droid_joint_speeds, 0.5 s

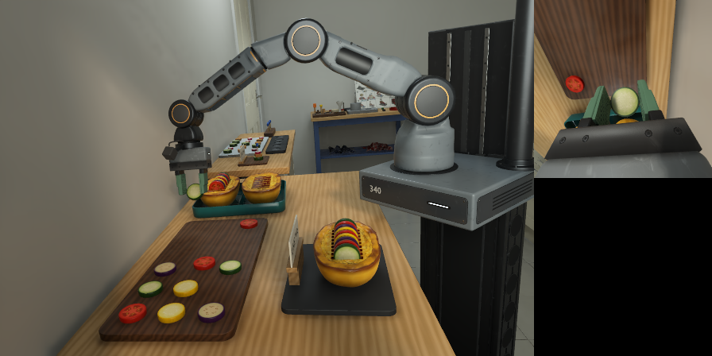R joints 38 53 68 14 59 84, 541 -326 975, 13 16 -98, 78 -63 0, 44. Torso joints 578. Base. Camera 902 586 1253, -52 -81 -27, -82 56 -10

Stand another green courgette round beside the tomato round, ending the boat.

[0.10, -0.04, 0.18, -1.14, -0.13, 0.54, 0.55, 0.000, 0.000, 0.000, 0.000]
